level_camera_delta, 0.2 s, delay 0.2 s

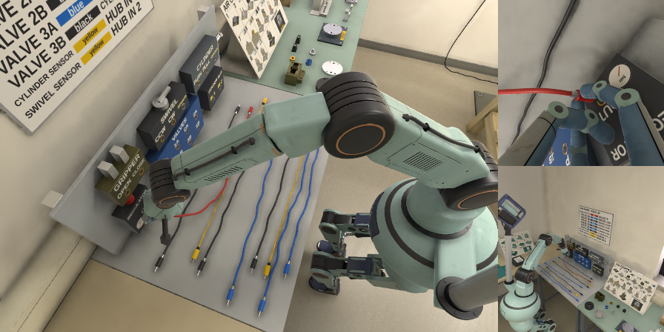R -235 715 281, -34 93 12, -88 -36 31, 18, tips 0 28 101, 11 1 143, -11 2 143. Base. Camera 787, 1 86 51, 100 -1 0

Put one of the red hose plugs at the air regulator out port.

R491500503500500500497t500500500i480499489m520498489 B500500500
